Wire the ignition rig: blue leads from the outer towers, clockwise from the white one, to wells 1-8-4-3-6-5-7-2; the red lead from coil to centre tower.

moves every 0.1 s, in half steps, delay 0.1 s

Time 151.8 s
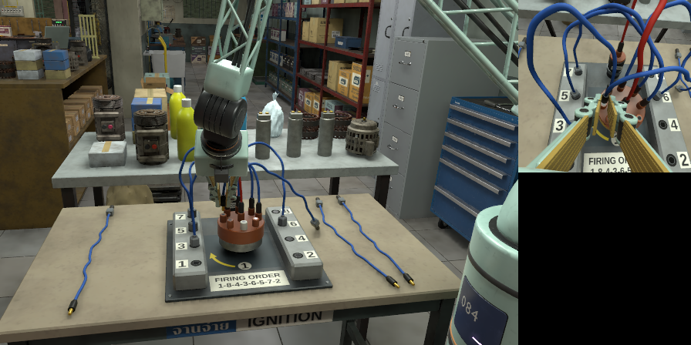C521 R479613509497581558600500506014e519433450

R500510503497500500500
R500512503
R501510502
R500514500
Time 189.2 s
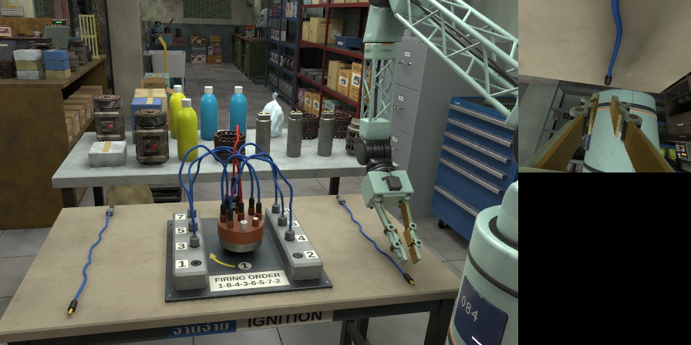C521 R602642492514557419598500518025e590475561

hold
R500502500
R501516502
R501530502502500499500
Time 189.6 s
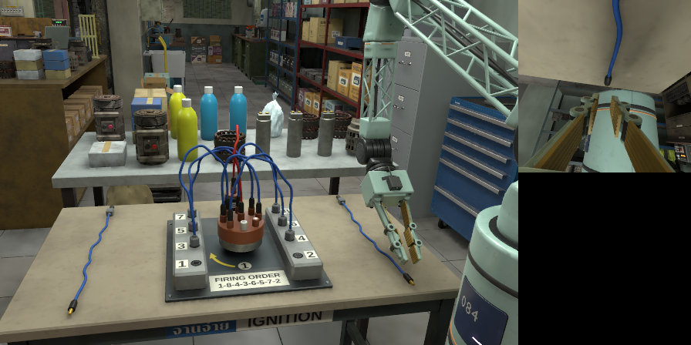C521 R602642492515558420598500518025e590475560

R501538502
R501538502
R501536502
R500528500
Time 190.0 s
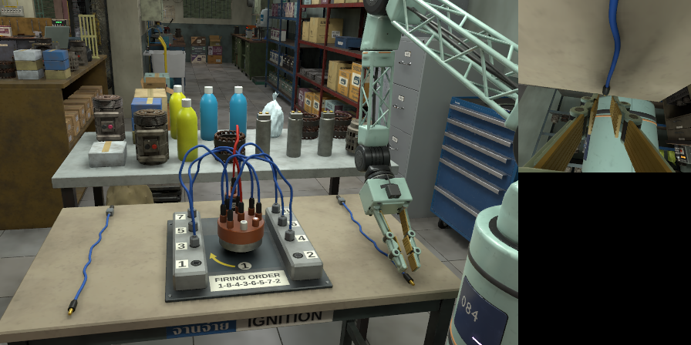C521 R602649493515558420598500518025e589482563

R500516497503498500500
R500504500
hold
R500500500501500502475
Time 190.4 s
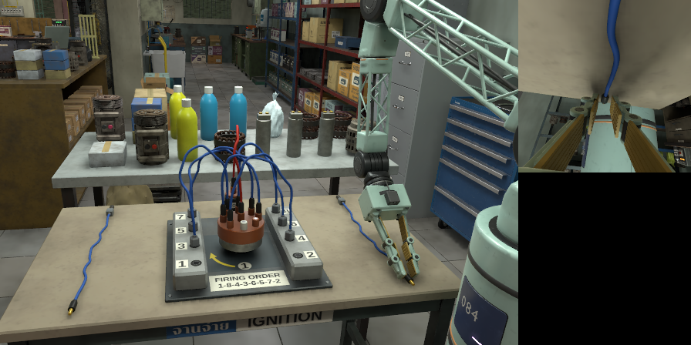C521 R602653493516559421598500519025e588485564

R500500500
hold
hold
hold
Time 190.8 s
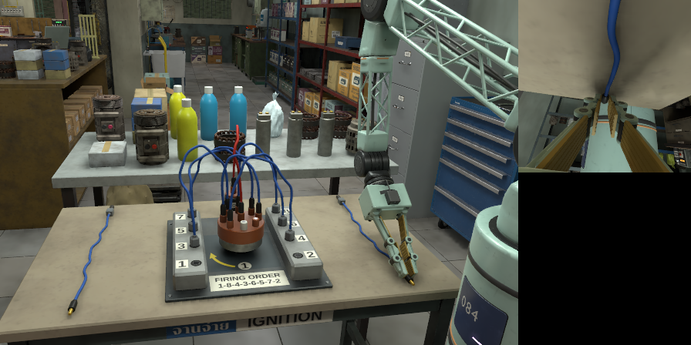C521 R603653493515559421598500519015e588485564

hold
hold
hold
R500472500
R496444501502498499500
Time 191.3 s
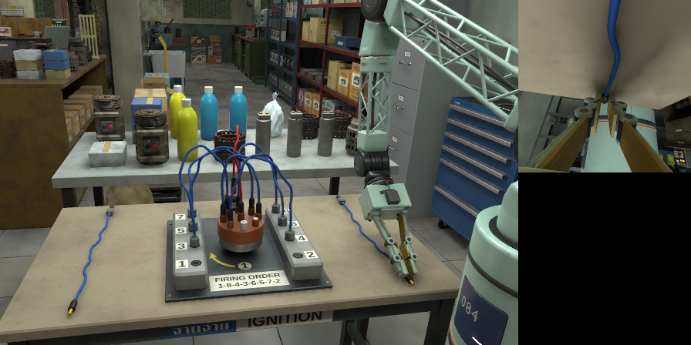C521 R603653493515559421598500519014e588485564

R476436501508492494500
R453446501513484487500
R436462499515478483500
R435472498516476482500
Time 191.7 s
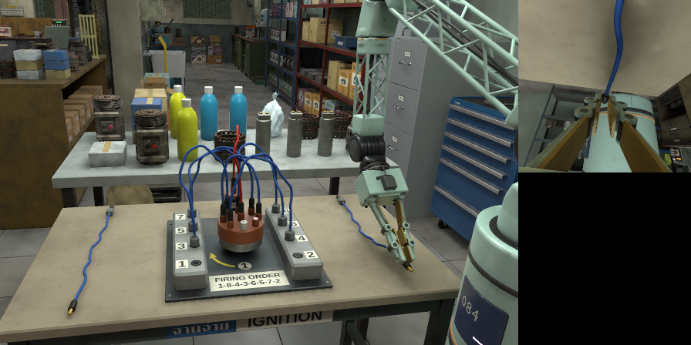C521 R598641493521563426597495524014e581470554

R436476497516478482500
R438472495521480481500
R438468493525482483500
R437464491529484485500
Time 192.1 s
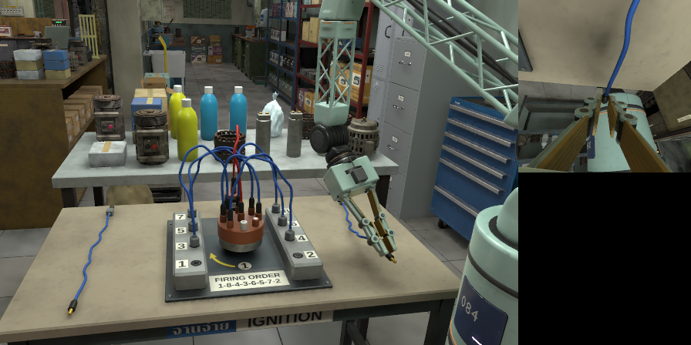C521 R585636492542568440590478538014e555460535

R435460492530484487500
R433458492531486488500
R431458490535488490500
R431458490538490493500
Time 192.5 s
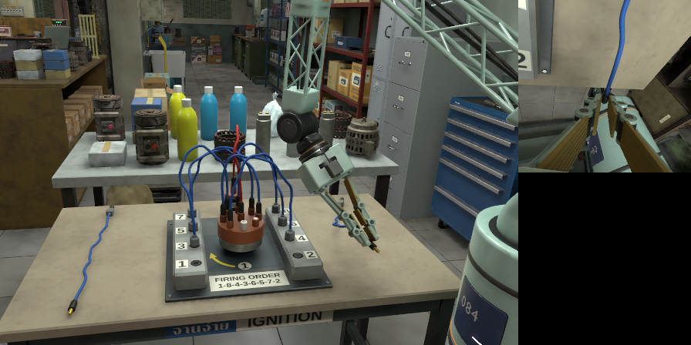C521 R571627491555574462582460541014e538448510

R431456490538490496500
R430456491538492500500
R430456491538496503500
R430456491541498506500
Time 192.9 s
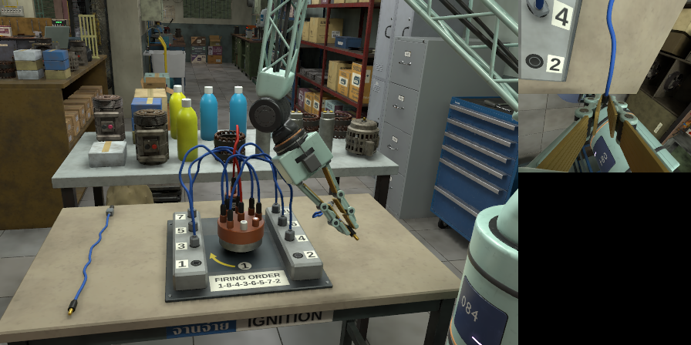C521 R556618489559580487578447533014e530436484

R430456491539500508500
R431454490537502512500
R431454493537504514500
R433456492535504518500
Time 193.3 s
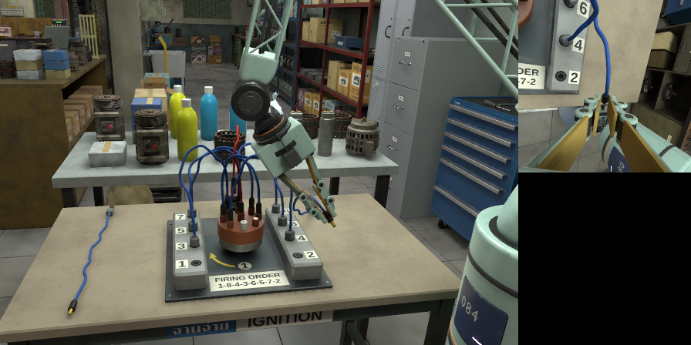C521 R541609487555583511581444518014e530426463

R431456493534506521500
R432456495533508523500
R432456495531510524500
R432460497530510525500
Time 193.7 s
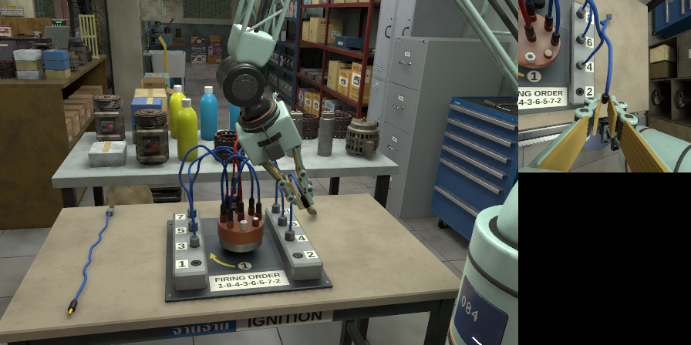C521 R527599485543585529589454500014e534418448

R431464503528512526500
R429472510527514527500
R429484520525518529500
R433502535524520527500
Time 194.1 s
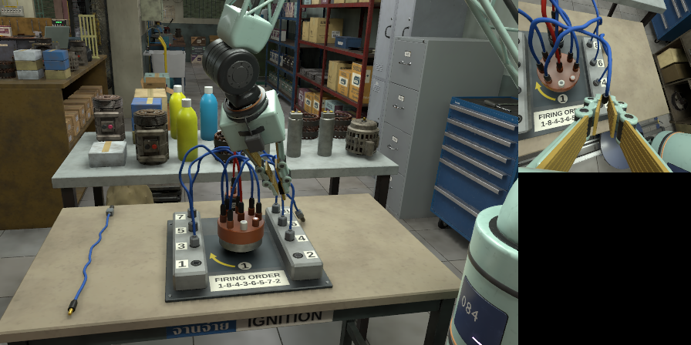C521 R513591486531585542595473484014e538414439

R440524547521522524500
R452548558520524522500
R466566560518524516500
R484580558513518510500
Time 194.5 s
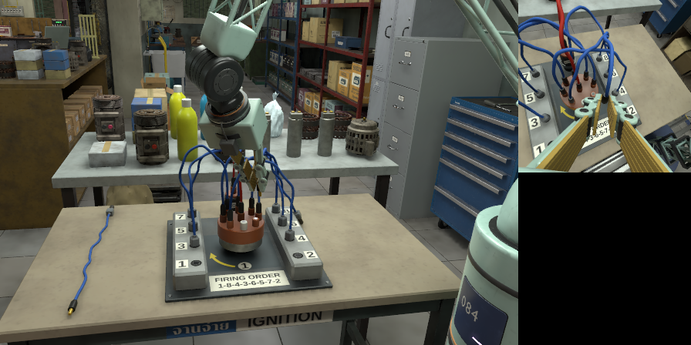C521 R500595494526583550593492465014e531420441

R499582547508512504500
R509568534
R509548521
R507524509500498503500
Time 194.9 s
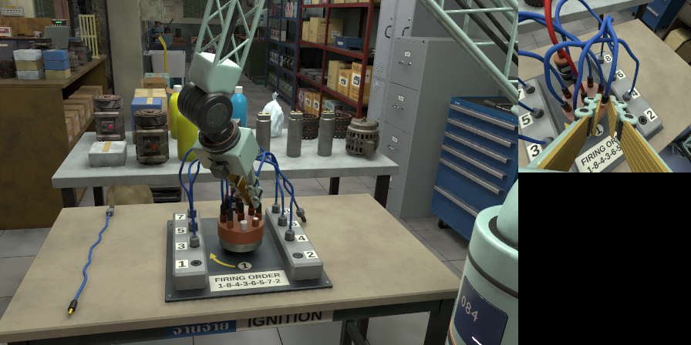C521 R498611504528581552589498454014e518434449

hold
hold
hold
R501510502502500499500
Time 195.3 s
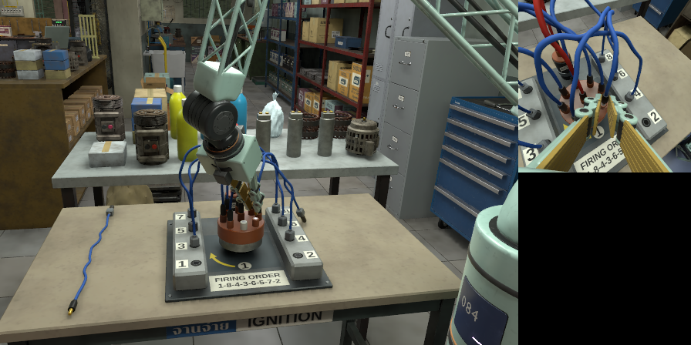C521 R499614505527581552589499455014e517435450

R502516503
R502522503502500499500
R501520502
R500520500
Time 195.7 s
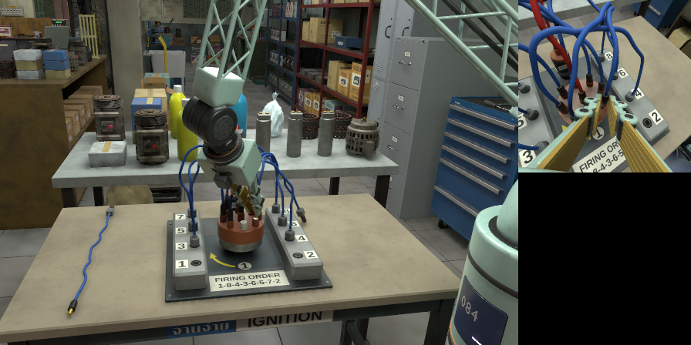C521 R499617506528580553589499455014e515438451

R500524500
R502522503496500501500
R504520505494500502500
R505522506
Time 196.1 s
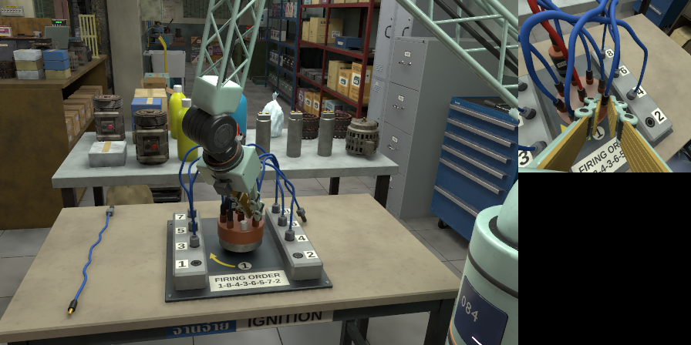C521 R499620506527580553589499455014e512440451

R505528506494500502500
hold
hold
R502514503497502500500
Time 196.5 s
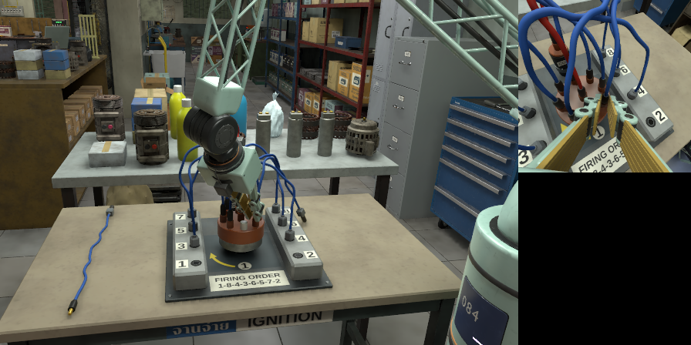C521 R499621506527581553590499456014e512441452

R501500502502502499500
R503498500
hold
hold
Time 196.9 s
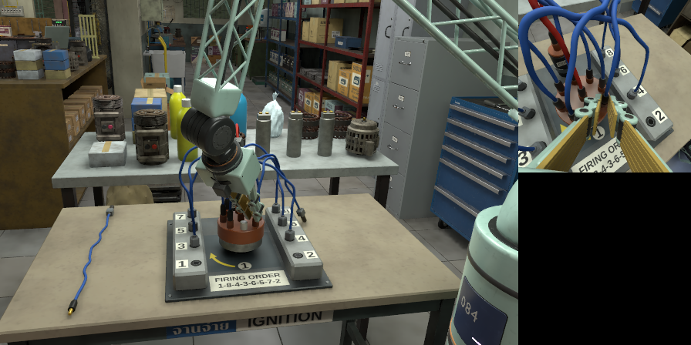C521 R499621505527580553589499455014e512441451

R501498502
R501498502500500497510
hold
hold
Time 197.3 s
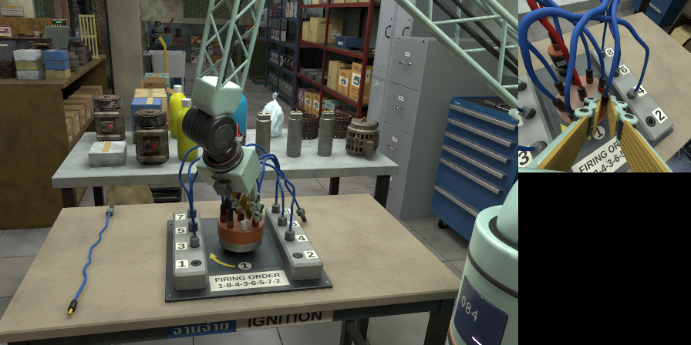C521 R499621506527581553589499455014e512441452

hold
R499494498
R492474486
R489450473
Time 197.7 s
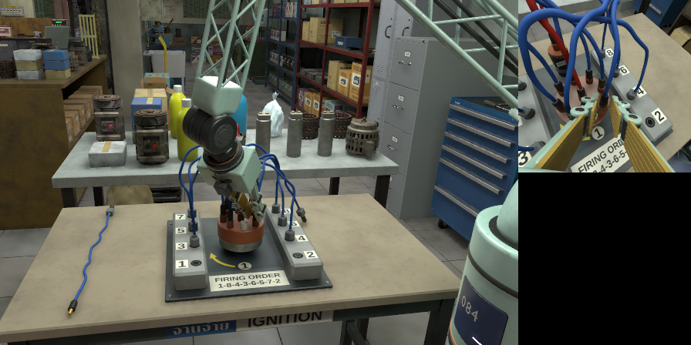C521 R499620506528580553589499455024e512440451

R493422462498502501500
R508408461494506505500
R541410475486512508500
R578426495479516512500
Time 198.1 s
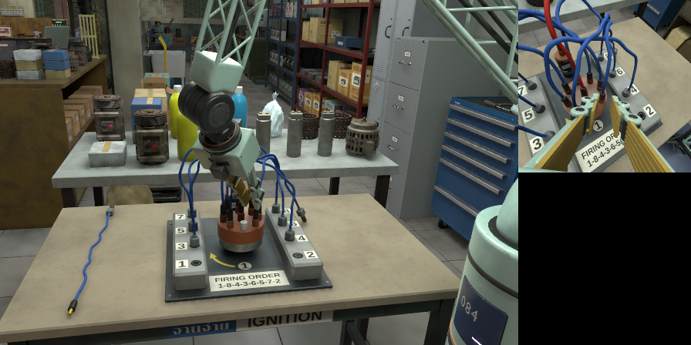C521 R498606499526582551589500454024e522429445

R601450515472518517500
R610466520472520519500
R603478528475520520500
R594488533478520517500
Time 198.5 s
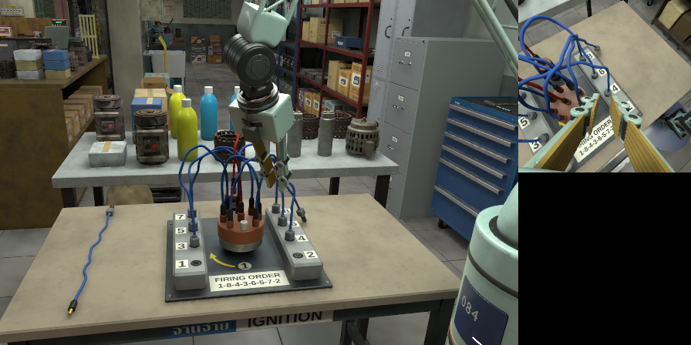C521 R516594500521591535583502445024e547410452

R582496540480518516520
R568504548483516514500
R558510551485516514500
R546516555485514514500
